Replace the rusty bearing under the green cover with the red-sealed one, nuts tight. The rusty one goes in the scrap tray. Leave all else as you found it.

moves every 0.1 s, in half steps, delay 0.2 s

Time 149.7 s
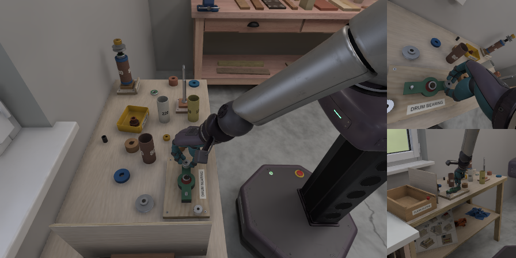C544 R496632350500600500411500545022t515527624i524564625m506565626r490543556l478541551e569514309

R476498491t500496500r500498507l501498506e490510500
R483498477500490502500r500499504l500500503e498500502
R493498477500494502500r500500504l500500503e504498499
R495498478t504503500r500500502l500500502e505498497
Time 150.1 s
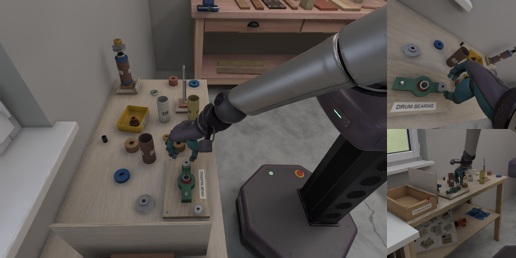C544 R492632353500600500405500532038t513519624i524572625m506572626r490541562l478540556e567517308

R496498480498496500500t506504500r500500502
R494498483498496500500t508506500r500500502
R491498486t509508500l501500501
R489498488498496500500t509510499r500499501
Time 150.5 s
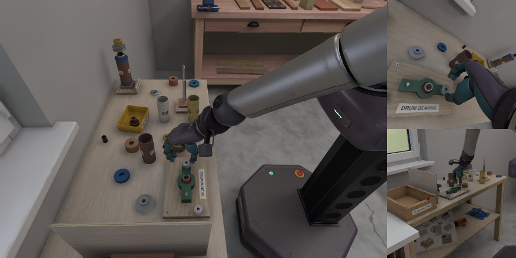C544 R492632350500600500404500529042t510515625i524572625m506573626r490541565l478540558e567516308

R486498493t506512499
R485498497500496502500t503513498
R486498501t500512498
R487498505500496502500t497510498
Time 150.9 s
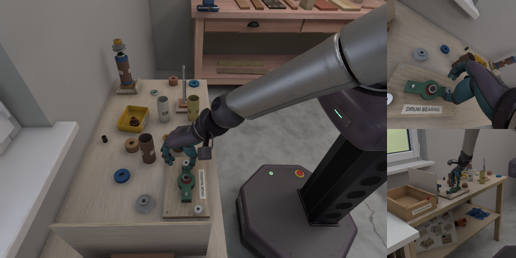C544 R490632347500600499404500527040t520518625i524572625m506573626r490540566l479540559e566516309

R490498508500496500500t495507499
R490500510500496500500t494504500
R492500512500496500500t493501500
R495500515t492499500
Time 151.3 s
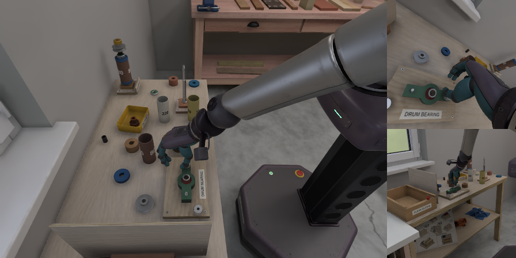C544 R488632347500600500403500525030t521528623i524572625m506573626r490540566l479540559e565517309

R499500516500496500500t493496501
R501498516500496500500t493494501
R505498515500496500500t495492501
R507500515500496500500t495490501
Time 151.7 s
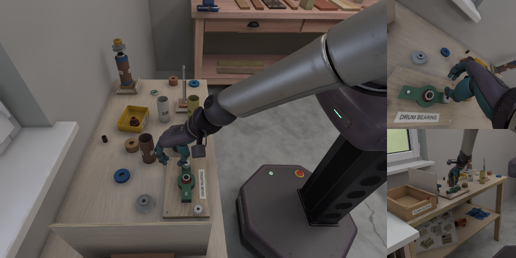C544 R486632349500600499403500523027t516530623i524572625m506573626r490540566l479540559e564518310

R511500514500496500500t496489501
R515500511500496500500t496487501
R518500508500494500500t497485502
R519500504t499483502
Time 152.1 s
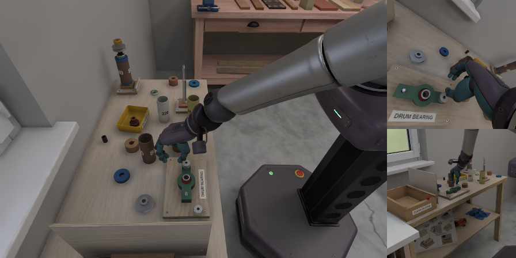C544 R487632351499600499402500521028t513530623i524572625m506573626r490540566l479540559e564519309

R518500498500496500500t502484502
R517500494500496500500t505488501
R514500491500496500500t507492501
R512500489500496500500t508497500
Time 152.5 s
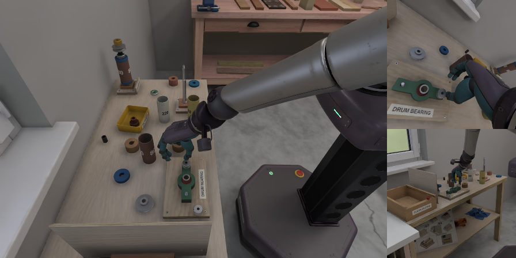C544 R489632352499600500402500519041t508517624i524572625m506573626r490540566l479540559e565520307

R510500490500496500500t508501500
R508500488500496500500t507504500
R505500487500496500500t506507500
R503500485500496500500t504508500
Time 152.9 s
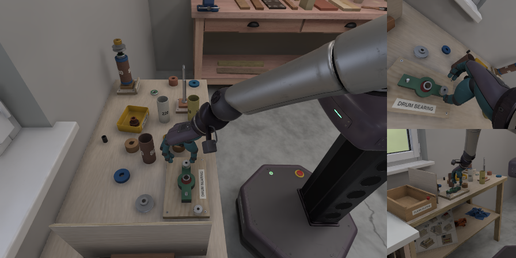C544 R491632350500600500401500516046t514511625i524572625m506573626r490540566l479540559e567521306

R499500486498496500500t504510500
R496498489498496500500t503511499
R492498490t502511499
R491498494500496500500t500512499
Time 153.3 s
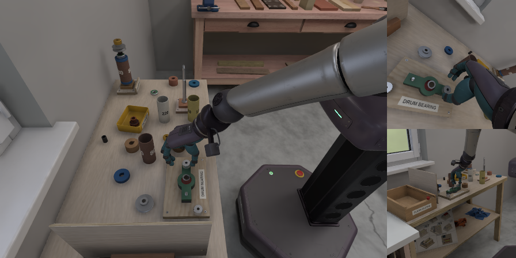C544 R491632348500600500401500514044t517514625i524572625m506573626r490540566l479540559e568521306

R489498496t499512499
R488498501500496502500t497511499
R486498503500496502500t496510498
R487498507t494508498
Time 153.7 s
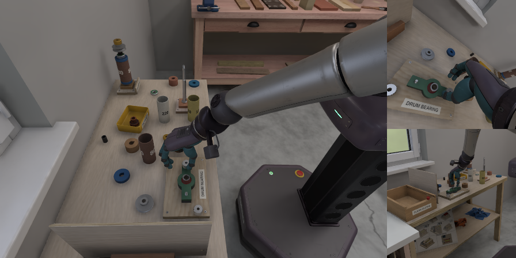C544 R490632346500600500401500511038t520520625i524572625m506573626r490540566l479540559e567521306

R488498509500496500500t493506499
R490498512500496500500t492503499
R493498516500496500500t492500500
R495498517502496500500t492497500
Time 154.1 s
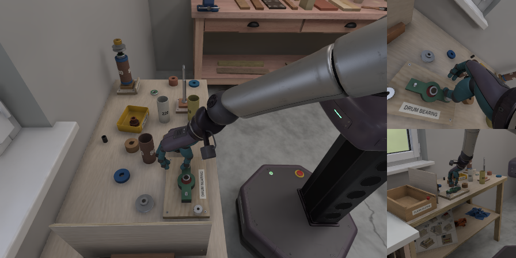C544 R488632346500600499400500509030t519528624i524572625m506573626r490540566l479540559e566521307

R500498518502496500500t493494501
R502498518500494500500t494492501
R505500515t496491501
R508502517500496500500t496489501
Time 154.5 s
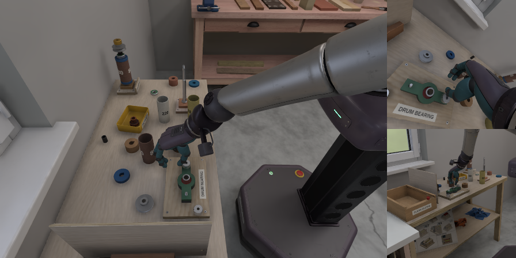C544 R486632348500600500400500507028t514530623i524572625m506573626r490540566l479540559e564522307

R511500514500496500500t497487501
R515500513502496500500t498486502
R518500508500496500500t500484502
R519500504500496500500t503485502
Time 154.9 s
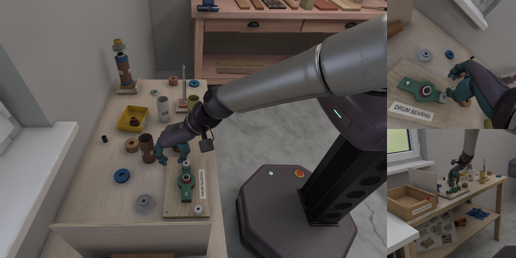C544 R487632350499600500400499505028t511529623i524572625m506573626r490540566l479540559e564523307

R518502498500494500500t505487501
R518502496t507490501
R515502493500496500500t509494501
R512502491500496500500t509499501
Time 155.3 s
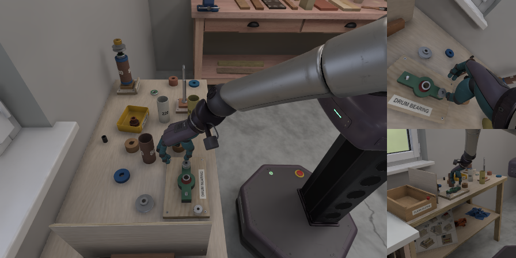C544 R489632351499600500400499502042t508516624i524572625m506573626r490540566l479540559e565524306

R510500490t508503501
R508500488498496500500t506506500
R505498487498496500500t505508500
R501500485t504509500
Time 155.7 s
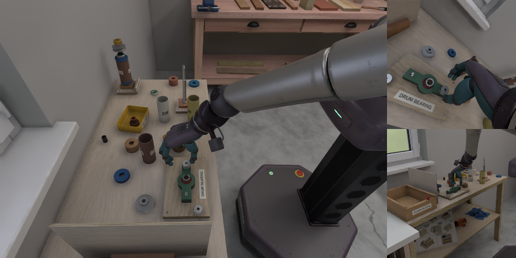C544 R491633349500600500400500500046t515511625i524572625m506573626r490540566l479540559e566525305

R499500486500496500500t503510499
R495498487500496500500t502512499
R494498489500496500500t500512499
R491498494500496500500t499512499
